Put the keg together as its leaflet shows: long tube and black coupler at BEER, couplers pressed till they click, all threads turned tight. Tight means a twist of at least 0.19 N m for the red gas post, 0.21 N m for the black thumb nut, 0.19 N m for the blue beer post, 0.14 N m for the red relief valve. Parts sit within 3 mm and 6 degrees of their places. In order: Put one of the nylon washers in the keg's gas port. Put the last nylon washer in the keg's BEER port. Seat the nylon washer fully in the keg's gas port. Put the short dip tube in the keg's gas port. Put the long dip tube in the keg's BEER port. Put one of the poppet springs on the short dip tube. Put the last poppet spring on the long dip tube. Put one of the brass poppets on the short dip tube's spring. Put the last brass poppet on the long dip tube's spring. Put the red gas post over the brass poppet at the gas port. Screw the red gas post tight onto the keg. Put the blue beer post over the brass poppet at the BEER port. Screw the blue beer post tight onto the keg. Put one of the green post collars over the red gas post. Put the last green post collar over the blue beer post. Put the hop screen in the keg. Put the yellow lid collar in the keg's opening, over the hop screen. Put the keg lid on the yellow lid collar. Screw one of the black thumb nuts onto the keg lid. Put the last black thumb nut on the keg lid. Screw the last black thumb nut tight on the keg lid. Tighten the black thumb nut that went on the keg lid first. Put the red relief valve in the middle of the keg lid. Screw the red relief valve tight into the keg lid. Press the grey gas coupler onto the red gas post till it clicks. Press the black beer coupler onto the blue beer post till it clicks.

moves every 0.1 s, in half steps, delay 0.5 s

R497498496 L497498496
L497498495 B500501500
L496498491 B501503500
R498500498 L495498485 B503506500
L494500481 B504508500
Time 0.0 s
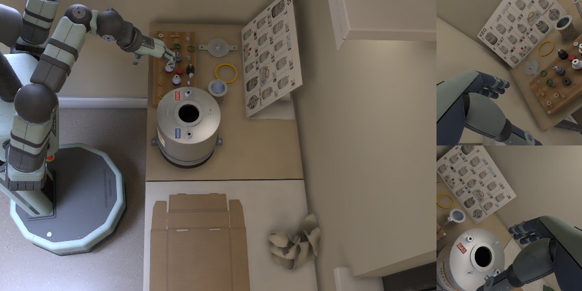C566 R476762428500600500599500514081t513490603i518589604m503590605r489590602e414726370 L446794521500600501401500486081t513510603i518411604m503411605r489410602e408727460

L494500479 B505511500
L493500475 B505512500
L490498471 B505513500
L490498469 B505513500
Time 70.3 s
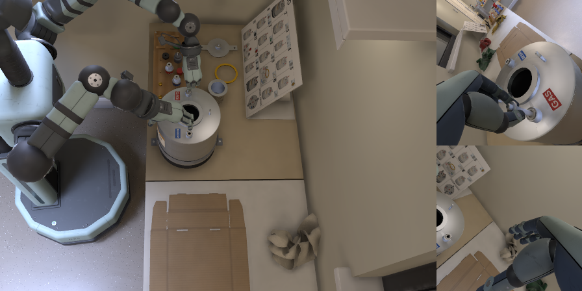C566 R489759379499600500599501514081t513490603i518589604m503590605r489590602e415729337 L503806437502600495479506598000t513469604i513452605m505462553r492464547e436755497

L496510501
L496508501
L498506500
L498506500
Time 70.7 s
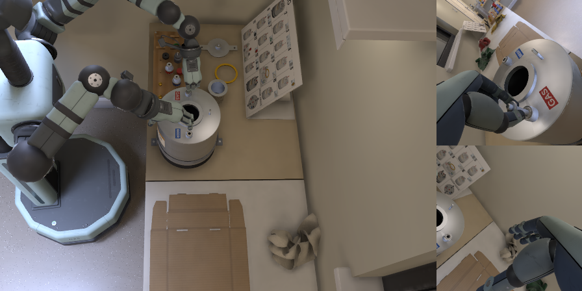C566 R489759379499600500599501514081t513490603i518589604m503590605r489590602e415729337 L503809437502600495479505598000t513469604i513452605m505462553r492464547e437756498

L498504500
hold
hold
hold
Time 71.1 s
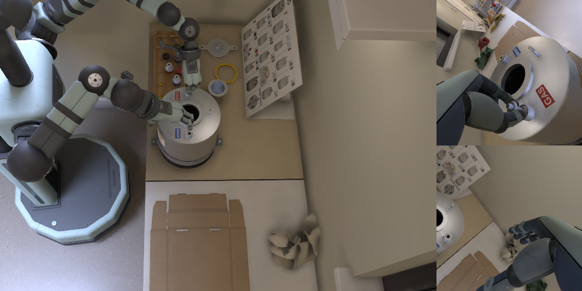C566 R489759379499600500599501514081t513490603i518589604m503590605r489590602e415729337 L503812437502600495479505598000t513469604i513452605m505462553r492464547e437757498

L496498501500498500500t500496499i501504499
Lt500499500i500501500
L498498500500498500500t500501500i500499500
hold
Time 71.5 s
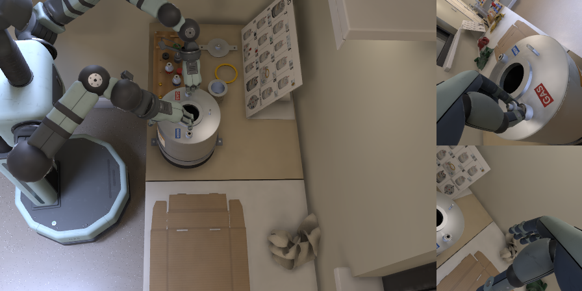C566 R489759379499600500599501514081t513490603i518589604m503590605r489590602e415729337 L503812437502600495479505598000t513469604i513452605m505462553r492464547e437757498

L498500500500498500500t500501500i500499500
L496496501t500501500
L496484501t500505500i499494500m500500501e502506502
L498468500t500509500i499491500m500499503r500501504e499496496
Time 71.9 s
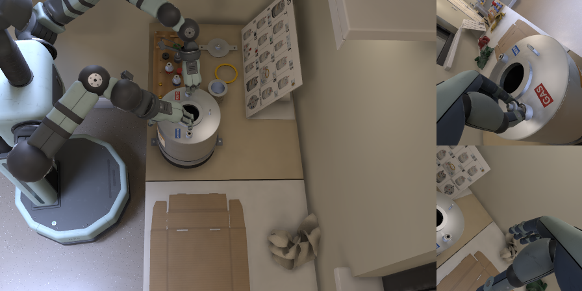C566 R489759379499600500599501514081t513490603i518589604m503590605r489590602e415729337 L503812437502600495478505597001t513470604i513451606m505462553r492464547e437757498

L498454500500498500500m500501504r500502505
L498442500m500502506r500502507
L496430501m500501504
L496426501m500499503r500500503
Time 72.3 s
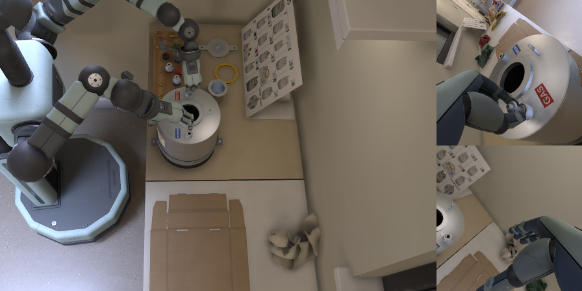C566 R489759379499600500599501514081t513490603i518589604m503590605r489590602e415729337 L503812437502600495477505597003t513472604i513450606m505462553r492464547e437757499

L498438500m500500502r500500502
L498456500m500500502
L498476500
Lm500500502
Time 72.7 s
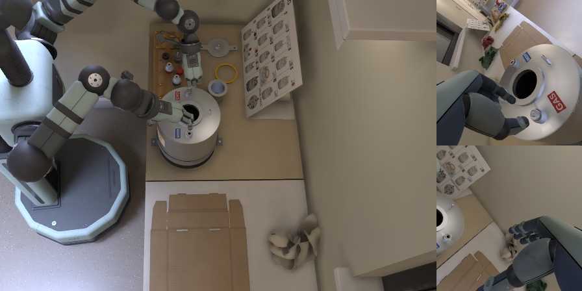C566 R489759379499600500599501514081t513490603i518589604m503590605r489590602e415729337 L503799437502600495476506597015t513480604i512442606m505463559r492467554e435752496

hold
hold
Rm500499500
Ri498500500m500487500r500493501
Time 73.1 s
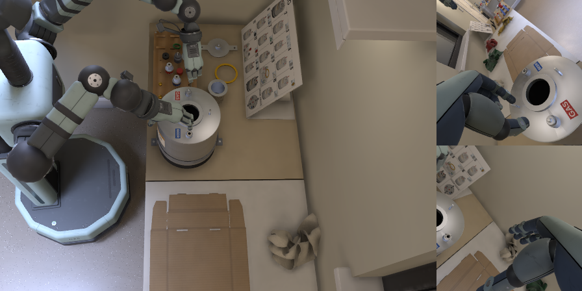C566 R489759379499600500599501514081t513490603i518589604m503590605r489590602e415729337 L503789437502600495476506597016t513480604i512441606m505463561r492467555e433748492

Ri497500500m500460488r500468497
Ri496500500m501453471r501447475
Ri497500500m502464460r502454458
Rm502484469r502476461
Ri499500500
Rm500499494r501499493
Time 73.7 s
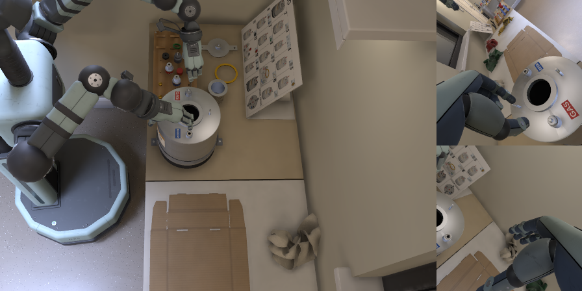C566 R489759379499600500599501514081t513490603i517589604m503586605r489589602e415729337 L503789437502600495476506597016t513480604i512441606m505463562r492467555e433748492

Rr500500495
R499506513502498500500t500503501i500497501m500500499 L498492511500498500500
R503520532502496500500t500507501i500494501 L498482531502496500500
R507538552500492500500t500510501i500491501 L499470555502492502500
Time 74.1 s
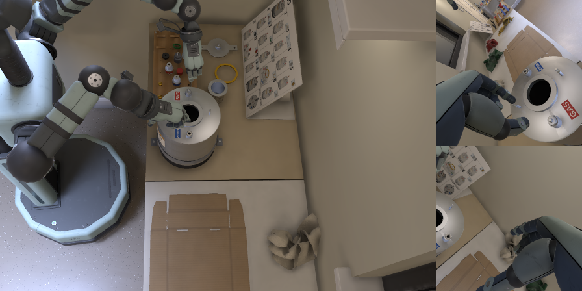C566 R489759379499600500599501514061t513490603i513589604m505537566r491533562e415729337 L503789437502600495476506597016t513480604i512441606m505463562r492467555e433748492

R511550571500486498500t500511500i500490500 L499460576505486503500
R513556583500482500500t500511500i500490500 L499456584507484503500
R514560587500482500500t500511500i500489500 L498456580506484501500
R514562587502480500500t500511500i500489500 L500466567504488501500
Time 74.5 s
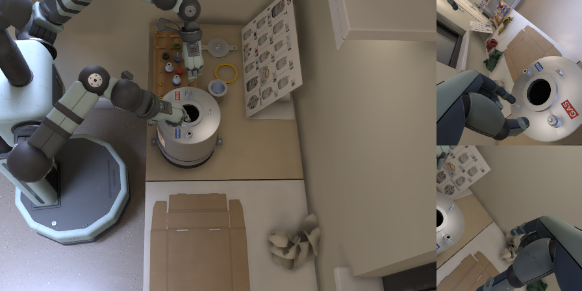C566 R489760380500600500599500514060t513490603i513588604m505537562r492533557e415729337 L503788438502600495476506597016t513480604i512441606m505463562r492467556e433748492

R514562585502480500500t500511500i500489500 L498484551502494502500
R514560585502480500500t500510500i500489500 L498498529
R513560583500478500500t500508500i500495500 L498500511
R514560585502478500500t500501500i500496500
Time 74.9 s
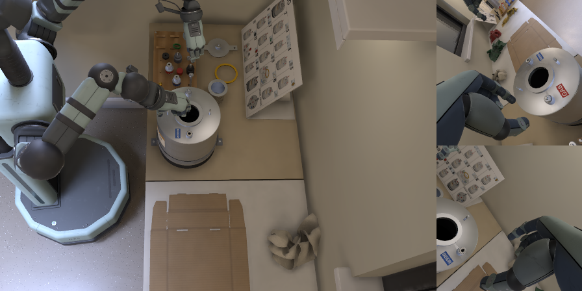C566 R492770394500600500597500524041t513503604i513576605m505537562r492533556e422730340 L503781453501600498467502594016t513480604i512441606m505463562r492467556e429744494

R514560585502478498500t500502500e554530552
R513560583502478498500t501510498i501489498m500500499r500501499
R515562583502480500500t500501500i499500500m500500501
R515560583500480500500t500506499i500495499m500499500
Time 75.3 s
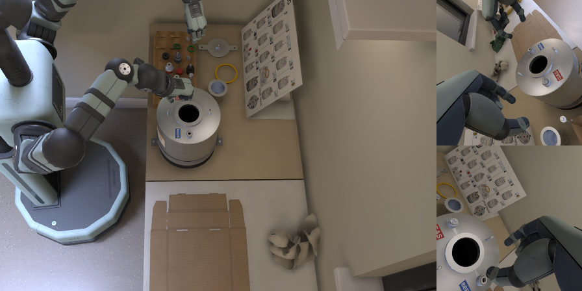C566 R496786415499600500592500540020t513517605i513561605m505537562r492533556e435733351 L503777465500600500462500593016t513480604i512441606m505463562r492467556e426742495

R513560583500482500500t499496501i499504501m500500501
R512558579502484500500r500500501
R511556571502486500500
R509550551502490498500i500502500
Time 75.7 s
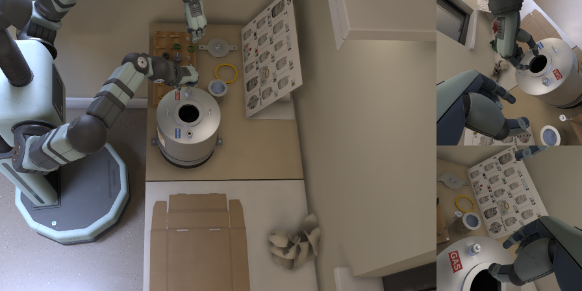C566 R500799434500600501584500554010t513523604i514555604m505537562r492534555e445740363 L503776465500600500462500593016t513480604i512441606m505463562r492467556e426742495

R504544528
R500530510
R498510500500500500500
R498500498
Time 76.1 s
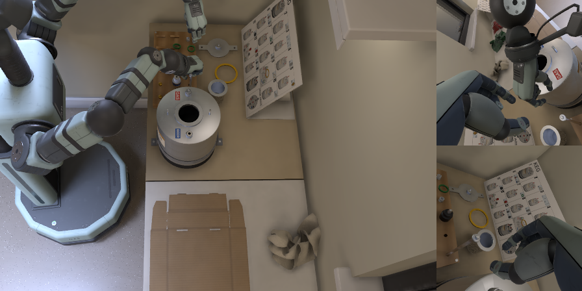C566 R503813452499600501576500565014t513521605i513557605m505537563r492534555e451748378 L503776465500600500462500593016t513480604i512441606m505463562r492467556e426742495

hold
hold
hold
L498500498
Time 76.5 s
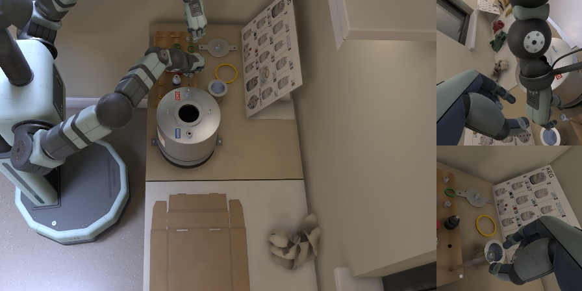C566 R504821458500600501574500567015t512520605i513559605m505537563r492534556e453752382 L503776465500600500462500593016t513480604i512441606m505463562r492467556e426742495

hold
L497500496
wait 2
L495498497
hold
R498500498
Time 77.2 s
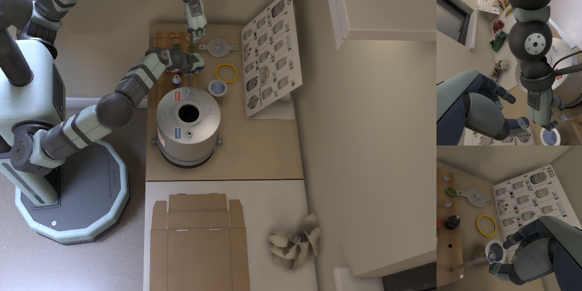C566 R504821458500600501574500567015t512520605i513559605m505537563r492534556e453752382 L503777465500600500462500593016t513480604i512441606m505463562r492467556e426742495

R498510498
R498522500498500500500
R498526500
R496524501
R496520499
R498514498
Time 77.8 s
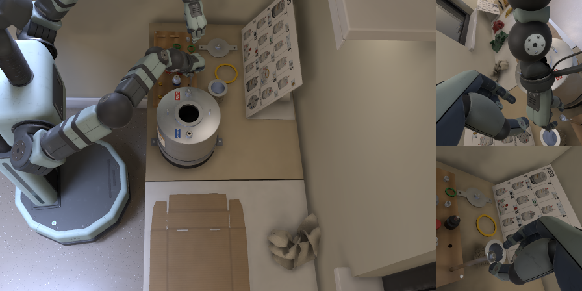C566 R504821458500600501574500567015t512520605i513559605m505537563r492534556e453752382 L503777465500600500462500593016t513480604i512441606m505463562r492467556e426742495

hold
R497502496
hold
hold
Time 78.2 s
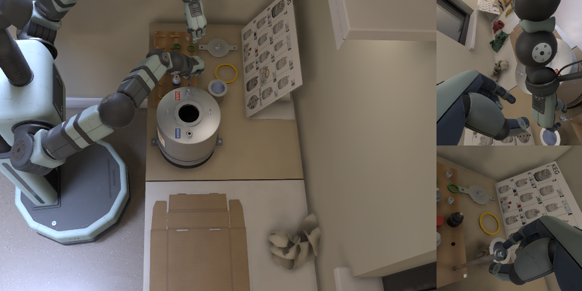C566 R504826458499600500574501567015t512520605i513559605m505537563r492534556e454754383 L503777465500600500462500593016t513480604i512441606m505463562r492467556e426742495

Rt500503500i500499500
R500498498500502500500t500507500i500496500
hold
R498498498500502500500t500506500i500496500
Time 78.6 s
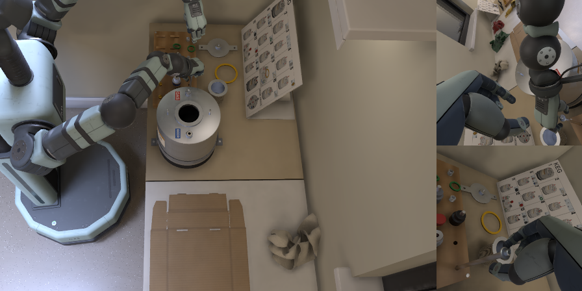C566 R504828458499600500574501567015t512520605i513559605m505537563r492534556e455755383 L503777465500600500462500593016t513480604i512441606m505463562r492467556e426742495

Rt500506500i500496500
R498498498500502500500t500505500i500496500
Rt500505500i500495500
R498498498500502500500t500506500i500495500
Ri500497500
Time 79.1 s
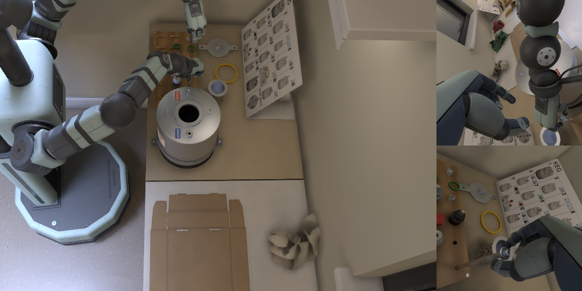C566 R504828458499600500575501567008t512526605i513555605m505537563r492534556e455755384 L503777465500600500462500593016t513480604i512441606m505463562r492467556e426742495

R498498498500502498500t501505498i501496499m500500499r500500499
R498498498500504498500t501508496i501492497m500500497r500500497
hold
Rt501509497i502490497m500500497
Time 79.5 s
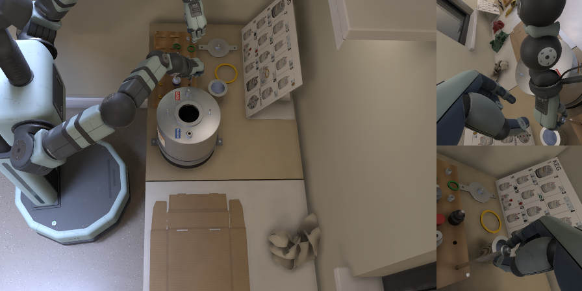C566 R504828458499600500575501566000t513531605i513551606m505537563r492534556e455755384 L503777465500600500462500593016t513480604i512441606m505463562r492467556e426742495

Rm500500497r500500498
Rr500500498
Rt500506499i500494499m500500497r500500498
Rt500505499i500495499r500500498 L496500499
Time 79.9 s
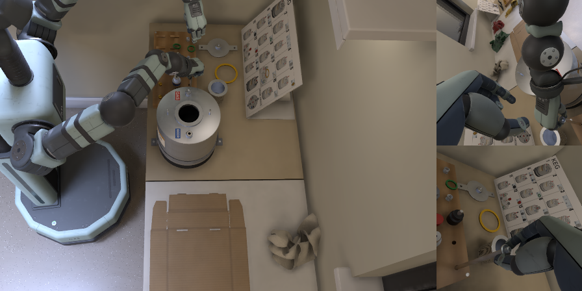C566 R504828459500600499577501564000t513533604i513550605m505537561r492534553e454755385 L503777465500600500462500593016t513480604i512441606m505463562r492467556e426742495

R498486498r500501499 L484498510
R498472498 L468494521
R498458498 L452490534
R496446499e491488498 L441490543
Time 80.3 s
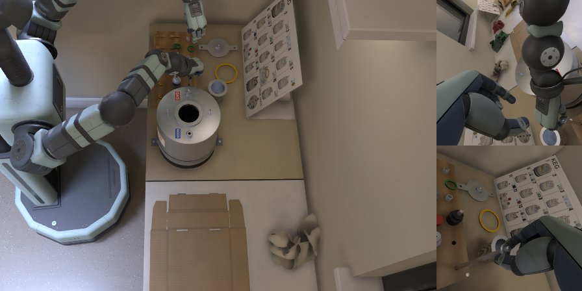C566 R504828458500600499577500564000t513533604i514549605m505537558r492534551e454755385 L503777465500600500462500593016t513480604i512441606m505463562r492467556e426742495

R497432496 L442494545
R499424494 L447496540
R498410492 L461504529e477504529
R498400488 L475510517
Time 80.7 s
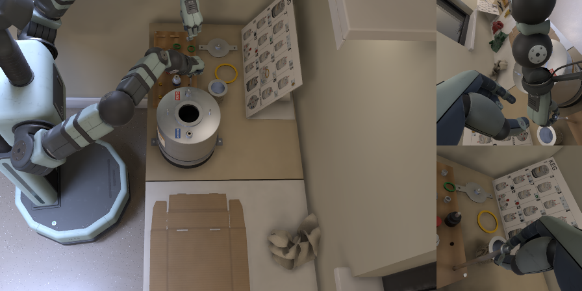C566 R504825458500600499577501564000t512533605i513550606m505537556r492535550e454753384 L499776468500600500462500593016t513480604i512441606m505463562r492467556e423741499

R498394482502498500500 L487508507
R497392476t500504499m500500501
R497392468502498498500t500504499i500497499
R496414470t501505498i501495498m500501500
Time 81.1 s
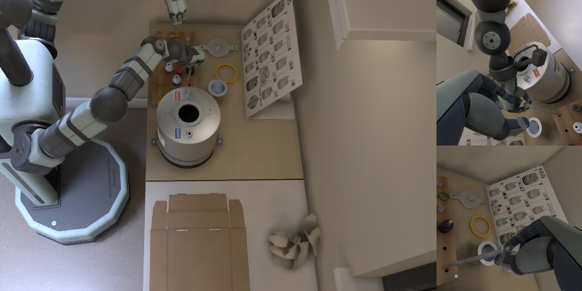C566 R504807458500600499577500564000t512533605i513549606m505537556r492535550e449747384 L487775478500600500462500593016t513480604i512441606m505463562r492467556e411739510

R496458482t501506498i501494498m500500499r500500499
Rt501507498i501494498m500500498r500500498
Ri501494498m500500498
R500500498t500502499i500498499m500500498
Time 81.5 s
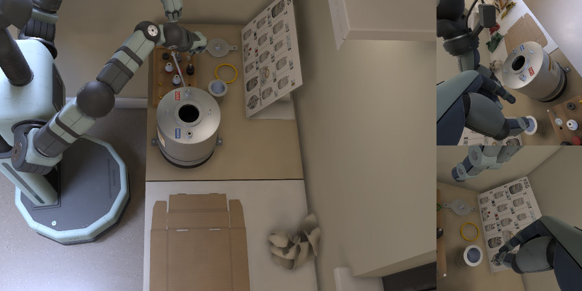C566 R504783454501600501576499565000t512537604i514546605m505537557r492535550e441739382 L485777479500600500462500593016t513480604i512441606m505463562r492467556e410740512

R497498496t500503499m499500500r500500501
Rt500502499m500500501
Rm500500502
Rr500500501
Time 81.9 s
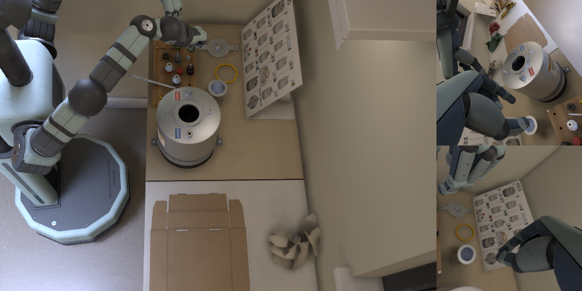C566 R504778452501600501576499565000t513537604i514546605m506537556r492535549e439737382 L485777479500600500462500593016t513480604i512441606m505463562r492467556e410740512

hold
Rm500500501
Rt501503499
hold
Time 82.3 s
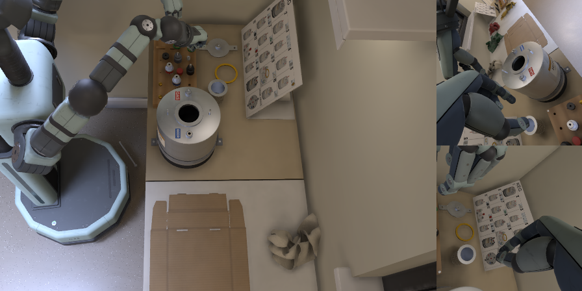C566 R504778452501600501576499565000t512537604i514546605m505537556r492535549e439737382 L485777479500600500462500593016t513480604i512441606m505463562r492467556e410740512

hold
R497498496
hold
hold
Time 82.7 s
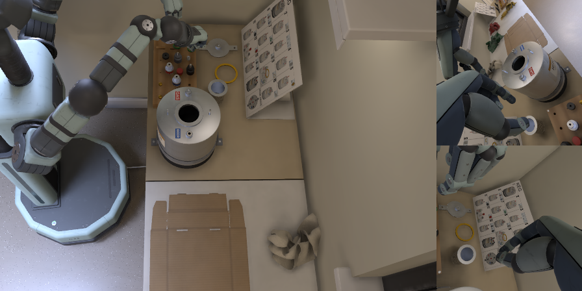C566 R504778452501600501576499565000t512537604i514546605m505537557r492535550e439737382 L485777479500600500462500593016t513480604i512441606m505463562r492467556e410740512

hold
hold
hold
hold
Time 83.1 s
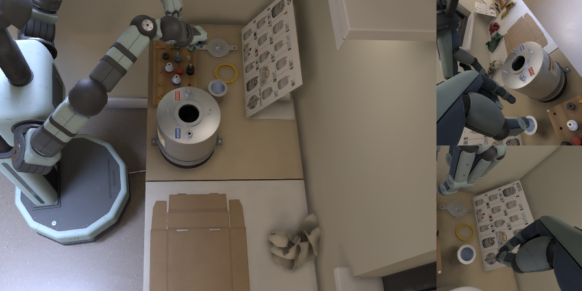C566 R504778452501600501576499565000t513537604i514546605m505537557r492535550e439737382 L485777479500600500462500593016t513480604i512441606m505463562r492467556e410740512

hold
hold
hold
hold
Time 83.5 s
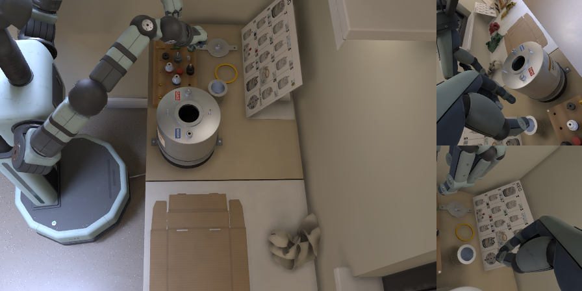C566 R504778452501600501576499565000t513537604i514546605m505537557r492535550e439737382 L485777479500600500462500593016t513480604i512441606m505463562r492467556e410740512

hold
hold
hold
hold
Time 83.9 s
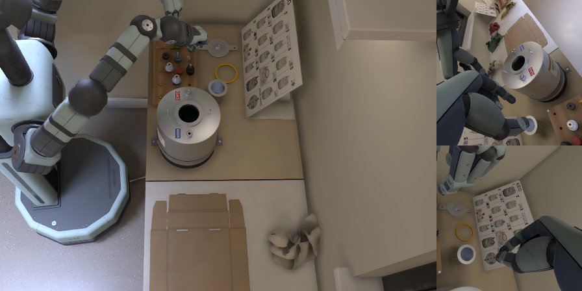C566 R504778452501600501576499565000t513537604i514546605m505537557r492535550e439737382 L485777479500600500462500593016t513480604i512441606m505463562r492467556e410740512

hold
hold
hold
hold
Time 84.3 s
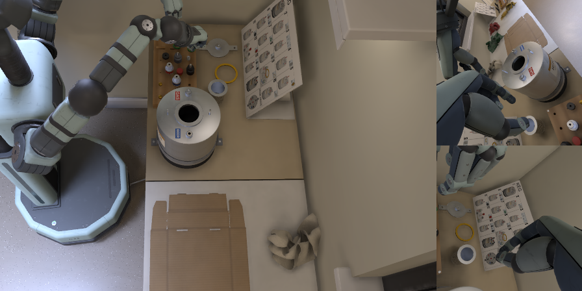C566 R504778452501600501576499565000t513537604i514546605m505537557r492535550e439737382 L485777479500600500462500593016t513480604i512441606m505463562r492467556e410740512

hold
hold
hold
hold
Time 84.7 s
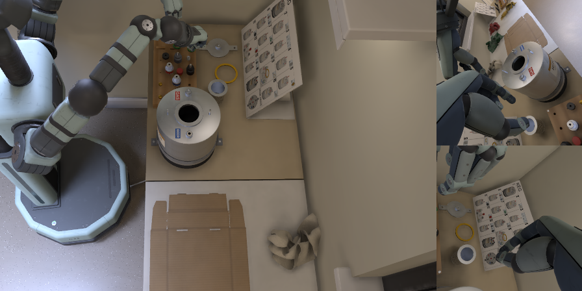C566 R504778452501600501576499565000t513537604i514546605m505537557r492535550e439737382 L485777479500600500462500593016t513480604i512441606m505463562r492467556e410740512

hold
hold
B498499500
B491493500
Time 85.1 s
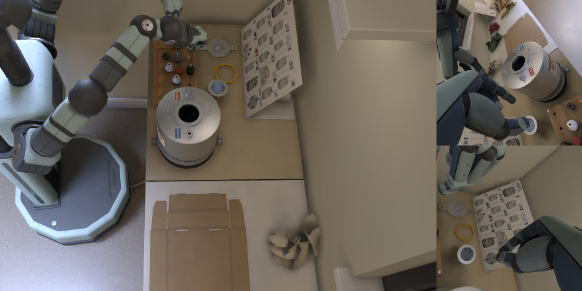C566 R504778452501600501576499565000t513537604i514546605m505537557r492535550e439737382 L485777479500600500462500593016t513480604i512441606m505463562r492467556e410740512

B480483500
B468474500
B460468500
B457466500
B460468500
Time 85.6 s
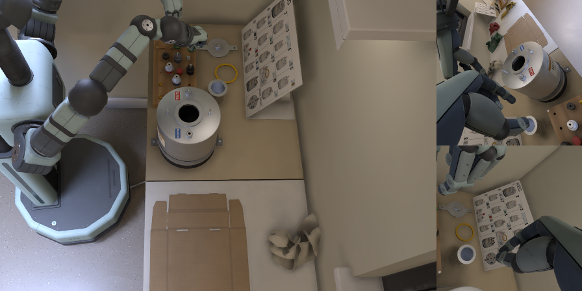C566 R504778452501600500576499565000t513537604i514546605m505537557r492535550e438737381 L485777479500600500462500593016t513480604i512441606m505463562r492467556e408740510

B468473500
B478482500
B491492500
hold
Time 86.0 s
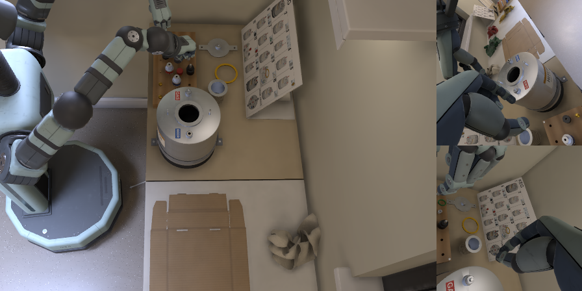C566 R491777437501600501576499565000t513537604i514546605m505537557r492535550e424736365 L472776464500600500462500593016t513480604i512441606m505463562r492467556e394740496

hold
hold
hold
hold
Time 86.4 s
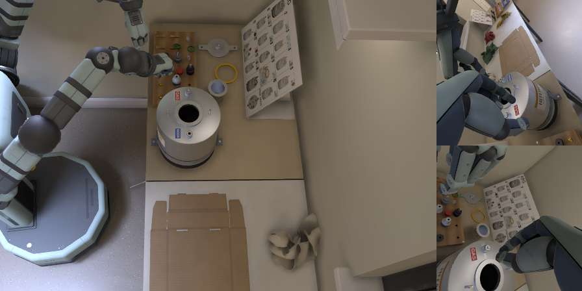C566 R479778424501600501576499565000t513537604i514546605m505537557r492535550e415737356 L461776452500600500462500593016t513480604i512441606m505463562r492467556e386740485

hold
hold
hold
hold
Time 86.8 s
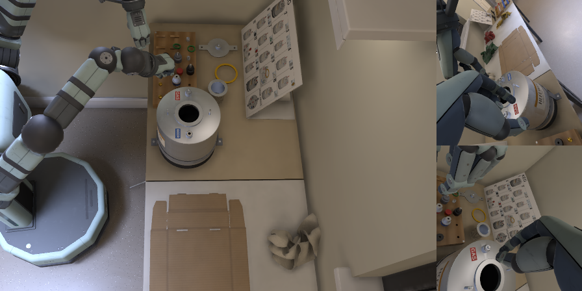C566 R481779426501600500576499565000t513537604i514546605m505537557r492535550e415737356 L462777454500600500462500593016t513480604i512441606m505463562r492467556e386740486

R489498476 L485516495t500501500i500499499
R477496450 L470536492t500503500i500497499
R466496425 L459558488i500497500
R461498410 L454574487
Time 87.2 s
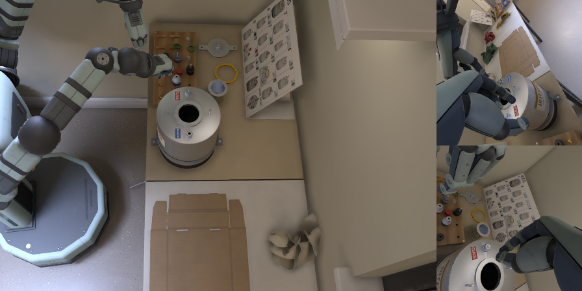C566 R480778426501600501576499565000t513537604i514546605m505537557r492535550e415737356 L461777453500600500462500593016t513480604i512441606m505463562r492467556e386740486

R461498402 L455588489
R460498398500498500500 L459594488
R458500396 L465596487500500498500
R458500396498498502500 L469598486
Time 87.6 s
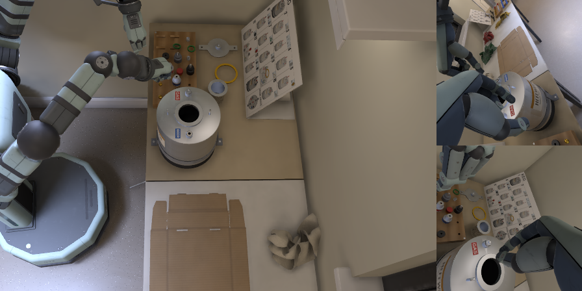C566 R477778419501600501576499565000t513537604i514546605m505537557r492535550e414734345 L458782453500600500462500593018t512482604i513440605m505463562r492467556e382743493

R459504398e469518408 L474600485503500493500e504546528
R459510398e471530408 L480600484505500487500e507544523
R459518400e479546406 L487600484507500484500e510540516
R459526402e492562410 L490600484507500482500
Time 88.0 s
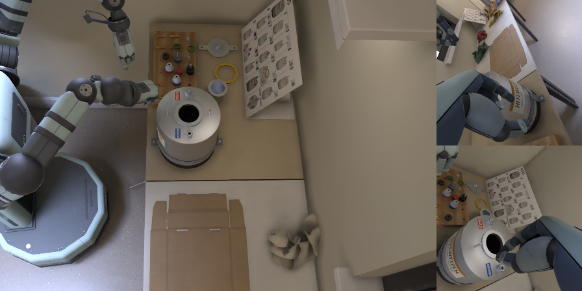C566 R470778401501600501576498565000t513537604i514546605m505537557r492535550e410732328 L450799451500600500462500593020t512483604i513438605m505463562r492467556e379751501

R462536404498498500500e494574413 L493602485507500482500
R463544408e483574420 L493602485507498482500
R463552412 L495602487506498480500
R463556418 L495600487506498478500
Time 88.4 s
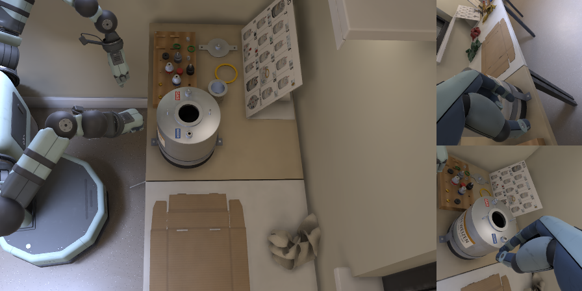C566 R460780376501600501575499566000t513537604i514546605m505537557r492535550e401739301 L444824447507600503462500592020t512483604i513438606m505463562r492467556e379763508

R467558427 L494600489506498478500
R471558439 L496602491508498478500
R478548453 L498604490508500478500
R485532468500498502500 L500602490506498480500
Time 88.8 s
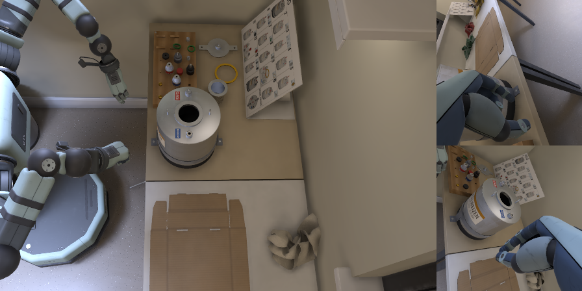C566 R453787358501600500574499567000t513537604i514546605m505537557r492535550e399752287 L444844445517598508461499592020t512483604i513438606m505463562r492467556e383769510

R491516486 L498604492506498480500
R495502497498500500500 L497602495506498480500
L497604496506498480500e517602476
L499602494506498480500e514604469
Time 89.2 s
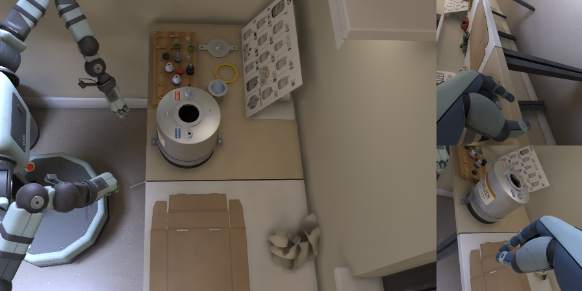C566 R445801341500600500574500567000t513537604i514546605m505537557r492535550e391772273 L443870442534593515460499592020t512483604i513438606m505463562r492467556e393785509

L499594494505498483500e511594463
L499584494505498487500e508582460
L499566496504500489500
R498500500 L499546496
